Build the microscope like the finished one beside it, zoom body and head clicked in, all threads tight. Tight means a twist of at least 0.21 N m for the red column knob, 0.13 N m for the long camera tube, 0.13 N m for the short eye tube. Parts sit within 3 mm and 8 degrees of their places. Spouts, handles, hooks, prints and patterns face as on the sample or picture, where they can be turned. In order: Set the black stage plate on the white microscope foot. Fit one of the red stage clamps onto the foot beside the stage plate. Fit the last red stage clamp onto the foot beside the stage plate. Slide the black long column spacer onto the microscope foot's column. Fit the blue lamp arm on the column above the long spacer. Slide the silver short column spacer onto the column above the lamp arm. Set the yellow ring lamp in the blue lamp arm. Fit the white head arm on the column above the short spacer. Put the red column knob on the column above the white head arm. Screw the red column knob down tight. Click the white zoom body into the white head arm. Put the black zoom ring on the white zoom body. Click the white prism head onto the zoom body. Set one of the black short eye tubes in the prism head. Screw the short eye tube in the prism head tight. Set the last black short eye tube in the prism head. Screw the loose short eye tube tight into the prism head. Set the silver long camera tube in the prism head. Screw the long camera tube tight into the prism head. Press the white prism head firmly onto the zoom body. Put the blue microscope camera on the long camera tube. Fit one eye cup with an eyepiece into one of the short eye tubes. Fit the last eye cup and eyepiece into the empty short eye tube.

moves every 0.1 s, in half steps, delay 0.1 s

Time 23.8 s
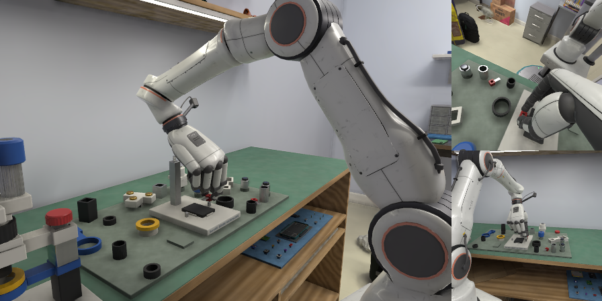C513 R488574456504596529579515441001t522551676i523583678m510564589r485561579l469560572e530480387

hold
R501500496505502504500
R502502494506504506500
R502502494504504506500
R503504499
R503508499
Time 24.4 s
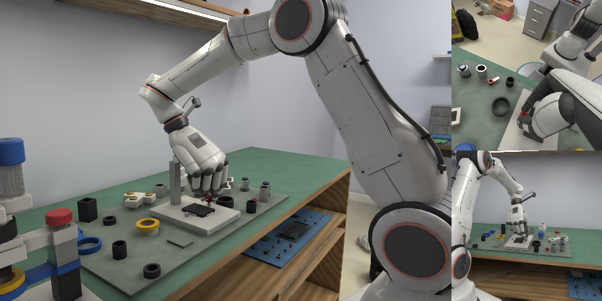C513 R488574455501595532577520439001t522551676i523583678m510564589r485561579l469560572e532478385

R503512499
R503514499
R503512499t503514496
R503506499
hold
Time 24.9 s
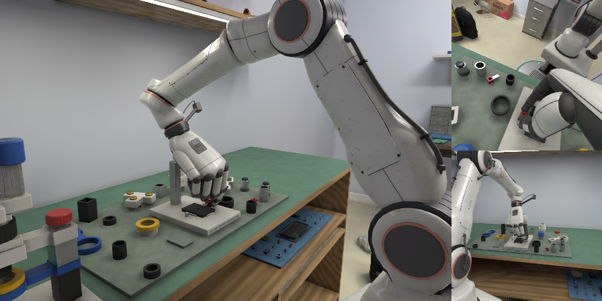C513 R488578455501595532577520439001t522551676i523583678m510564589r485561579l469560572e531479386

R503500499
hold
Rt502511497i501490497
Rt500504499i500497499
Rt500499500i500501500
Rt500499500i500502500
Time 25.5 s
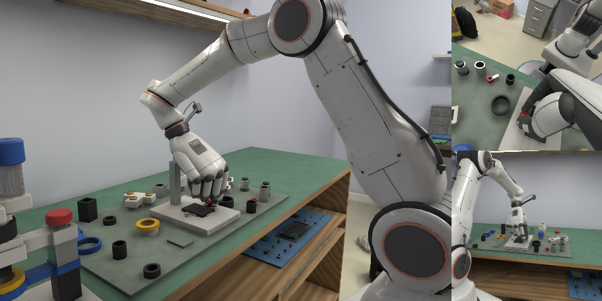C513 R488578455501595532577520439003t522549677i523583678m510564589r485561579l469560572e531479386

Rt500499500i500502500
Rt500498500i499503500
Rt500497499i499505500
Rt500497499i499505500
Ri500505501
Ri500505501
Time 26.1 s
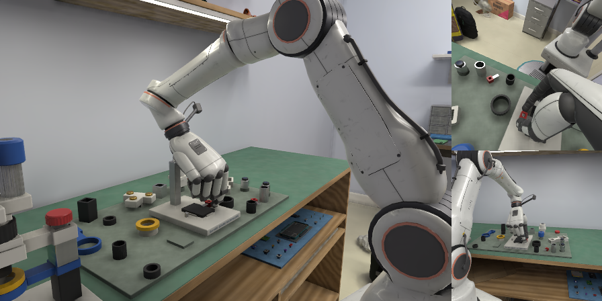C513 R488578455501595532577520439008t522546676i522585677m510564589r485561579l469560572e531479386

Rr501500500l499500500
Ri499505501
R502498501
R502494501
R504490499t500496501i499508501m500500503r500499502l501498503
R509478503500498500500m500498509r500495505l501499504
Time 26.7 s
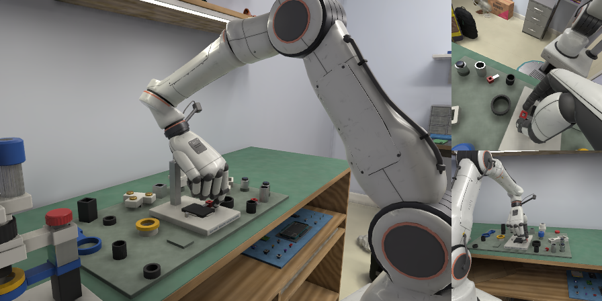C513 R488577456501595532577520439011t522545676i522591678m510564589r486561579l468559572e531479386

R516470508496494499500i500502500m499499506r499497508l502497508
R534474518490490499500i500498499m499498509r499499505l501499504
R549488528486486497500t500499500m499499507r500500503
R567494537482482496500m500500507r500500503l501500502
R578496543479478494500m500500503l501500502
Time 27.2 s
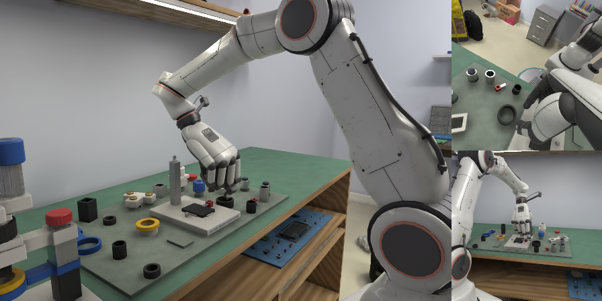C513 R497572460500597524583514445015t522541676i522594678m509561602r486557587l469557579e535478387

R583500547478476496500m500500503r500500503l500500502
R581504546480476497500m500500502r500500503l500500502
R569514538482480496500r500500503l500500502
R555524530486484497500r500500503l501500502
R536524519492490499500l501499502
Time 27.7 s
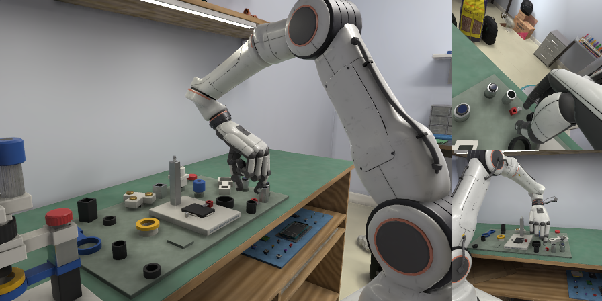C513 R517575471499600504593502463016t522540676i522593678m509561605r486557592l469557583e540479394

R520518509496496499500
R508510501501498498500
hold
hold
hold
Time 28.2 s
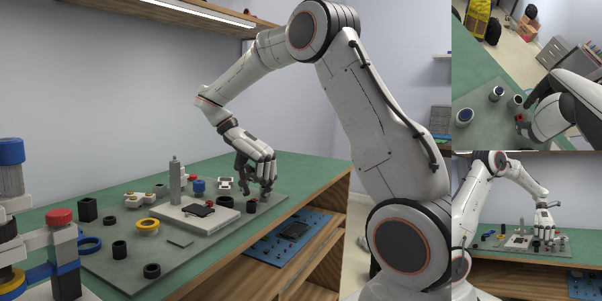C513 R521578473500600501594501466016t522540676i522593678m509562605r486557594l470556584e541480396

R500498500500500500500
hold
R500500500
R501506498
R501512498500498500500
R503518499
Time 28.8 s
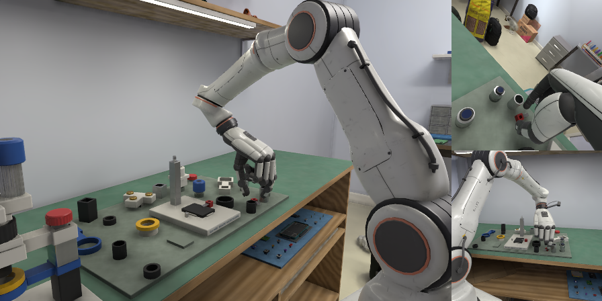C513 R521579473500600501594500466016t522540676i522593678m509562605r486557594l470556584e540480396

R503518499t500504500i500496500
R502514501i500491500
R501508498t499504500
Rt499504500i500496500
R501500498t499500500i500499500
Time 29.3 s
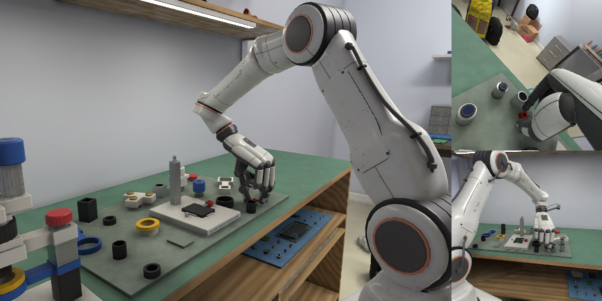C513 R521583473500600501594500467009t522544677i522587678m509562605r486557594l470556584e540481397

Rt501505498i501495498m500500499r500500498l500500499
Rt502511497i502489497m500499495r500500496l501500496
Rt502514496i502486496r500500496
R500496500500502500500m500500495r500500496l501501496
R500496500500508500500t501513497i502486496m500500495r500500496l501501496
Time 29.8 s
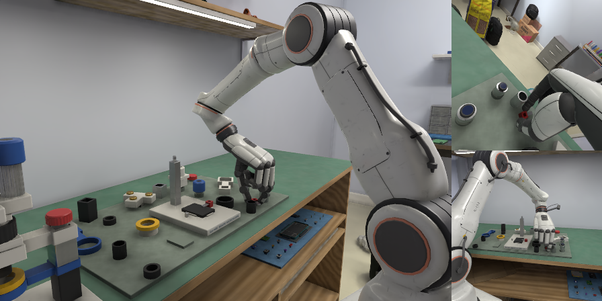C513 R521583473500600501594500467006t522546676i522585678m509561601r486557590l470556581e540481397

R503496499500516500500t500507498i501493498r500500496
R503496499499522502500t500503499i501497499m500500496r500501496l500501497
R503496499499528502500t500504499i501496499m500500496r500501496l500501497
R503498499500534500500t500506498i501494498m500500496r500501496l500501497
R501498498500536500500t500508498i500493498m500500496r499501497l500501497
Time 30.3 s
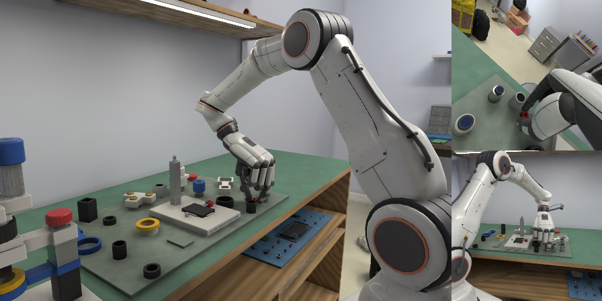C513 R521582473500600500587500451004t522547676i523583678m509562595r486557584l470558576e540484401

R500500500500536500500t501510498i501491497m500501497r499501498
R502500501500534500500t500511498i501490497m500501497r499502498l500501498
R503500499499534502500t501512497i502488496m500502498l500501499
R503498499499534502500r500502499
R501498498500534500500t501513496i502486496r500502499
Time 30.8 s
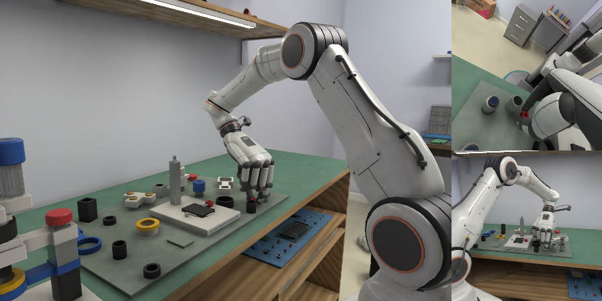C513 R521583473500600501566500425004t522548676i522583677m510563590r486559580l469559572e540488407

R501500498500532500500
R503498499499524502500
R503500499499516502500
R501502498500510500500t500511497i502488496
R501502498t500506499i501493498
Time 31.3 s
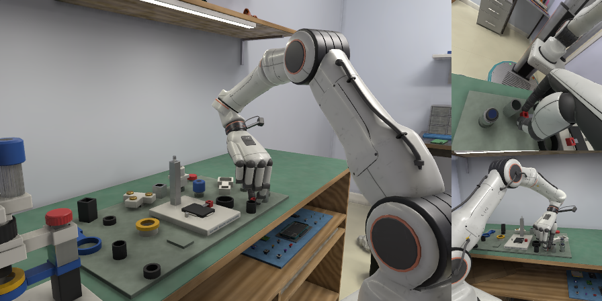C513 R521583473500600500544500410003t522549676i522583678m510564589r486561580l469560572e542490410

Rt500502500i501496499
R501500498m500500502r500500502l501499502
Rt500503499i500497499m500499504r500499503l501499503
Rt500503499i500498499m500499505r500499504l501498503
Rr500499503l501499503
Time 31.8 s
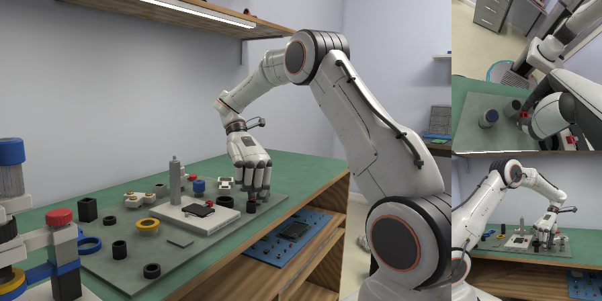C513 R521583473500600500543500410005t522547677i523583678m510563591r486560582l469559574e542490410

Rt500501500i500499500m500500501r500500501l500500501
Rt500500501i500499500m500500497r500501498l500501498
Rt500499500i500501500l500501498
Rt500498500m500501498
Rt500497500i500502500
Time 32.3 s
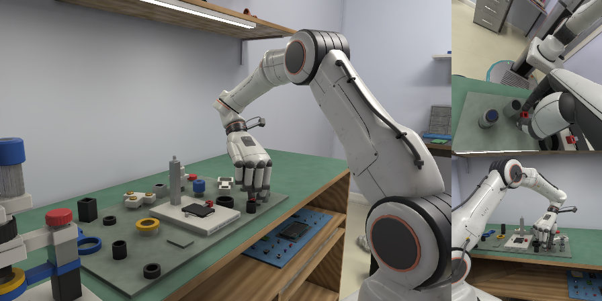C513 R521583473500600500543500410006t523547677i522585678m510563592r486560582l469559574e542490410

Rt500496500i500503500
Rt499493500i499507500m500500503r500498503l501498503
Rt499493500m499498509r500497505l501498505
Rt499494500i499505500r500499503l500499505
Rt499496500i499503500m499502506r500499503l500500504
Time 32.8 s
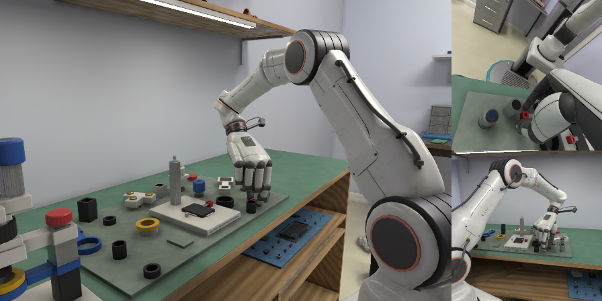C513 R521583473500600500543500410015t522541676i522591678m509562597r486558586l470557578e542490410

Rm500501505r500500503l500500504
Rt500502500i499500500m500500506r500499507l501499505
R502494501502498501500t501509499i501494499m500499502r500500503l501499502
R502490501502496501500t501514497i502488497m500500495r499501497l501500497
R501482498500490500500t501514497i502487497m500500495r500500496
